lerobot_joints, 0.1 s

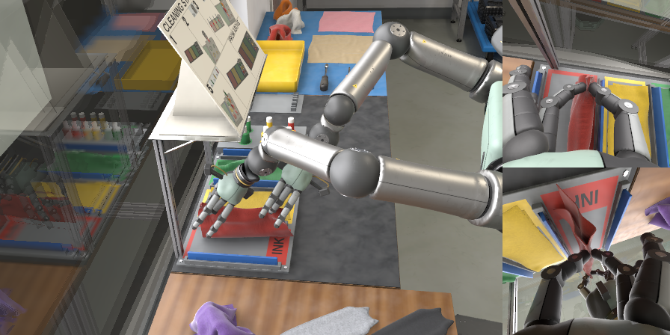R joints 114 4 -113 90 -47 -6 84, 635 133 120, 50 34 -80, -17 94 29, 0, tips 0 -3 143, 23 85 142, 0 14 147, -23 88 141. L joints 110 22 -121 75 -49 -14 -112, 808 171 117, 69 5 -72, 19 -98 11, 1, tips 0 12 144, 23 -86 141, 0 -7 145, -23 -87 141. Torso joints 605. Base. Camera 257 1256 1097, 29 -76 -58, -95 -31 -7
{"right_j1.pos": 114.5, "right_j2.pos": 3.9, "right_j3.pos": -112.9, "right_j4.pos": 90.2, "right_j5.pos": -46.6, "right_j6.pos": -6.3, "right_j7.pos": 84.4, "right_grip.pos": 0, "right_thumb_x.pos": 0.0, "right_thumb_y.pos": -2.6, "right_thumb_z.pos": 143.1, "right_index_x.pos": 23.0, "right_index_y.pos": 84.6, "right_index_z.pos": 141.7, "right_middle_x.pos": 0.0, "right_middle_y.pos": 14.2, "right_middle_z.pos": 147.1, "right_ring_x.pos": -23.0, "right_ring_y.pos": 87.5, "right_ring_z.pos": 140.9, "left_j1.pos": 110.3, "left_j2.pos": 21.6, "left_j3.pos": -120.9, "left_j4.pos": 75.4, "left_j5.pos": -49.0, "left_j6.pos": -13.8, "left_j7.pos": -111.9, "left_grip.pos": 1, "left_thumb_x.pos": 0.0, "left_thumb_y.pos": 12.2, "left_thumb_z.pos": 143.8, "left_index_x.pos": 23.0, "left_index_y.pos": -85.8, "left_index_z.pos": 141.4, "left_middle_x.pos": 0.0, "left_middle_y.pos": -6.7, "left_middle_z.pos": 144.7, "left_ring_x.pos": -23.0, "left_ring_y.pos": -86.7, "left_ring_z.pos": 140.9, "t1.pos": 604.8, "forward.pos": 0.0, "left.pos": 0.0, "turn_left.pos": 0.0}

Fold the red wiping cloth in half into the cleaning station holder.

{"right_j1.pos": 114.4, "right_j2.pos": 4.3, "right_j3.pos": -112.9, "right_j4.pos": 90.3, "right_j5.pos": -46.3, "right_j6.pos": -6.3, "right_j7.pos": 84.2, "right_grip.pos": 0, "right_thumb_x.pos": 0.0, "right_thumb_y.pos": -0.9, "right_thumb_z.pos": 142.6, "right_index_x.pos": 23.0, "right_index_y.pos": 85.0, "right_index_z.pos": 141.6, "right_middle_x.pos": 0.0, "right_middle_y.pos": 6.5, "right_middle_z.pos": 144.0, "right_ring_x.pos": -23.0, "right_ring_y.pos": 92.3, "right_ring_z.pos": 137.2, "left_j1.pos": 109.5, "left_j2.pos": 21.1, "left_j3.pos": -120.9, "left_j4.pos": 74.5, "left_j5.pos": -48.7, "left_j6.pos": -13.5, "left_j7.pos": -112.0, "left_grip.pos": 0, "left_thumb_x.pos": 0.0, "left_thumb_y.pos": 10.4, "left_thumb_z.pos": 142.9, "left_index_x.pos": 23.0, "left_index_y.pos": -85.2, "left_index_z.pos": 141.4, "left_middle_x.pos": 0.0, "left_middle_y.pos": -5.0, "left_middle_z.pos": 144.0, "left_ring_x.pos": -23.0, "left_ring_y.pos": -86.3, "left_ring_z.pos": 140.2, "t1.pos": 604.8, "forward.pos": 0.1, "left.pos": 0.1, "turn_left.pos": 0.0}
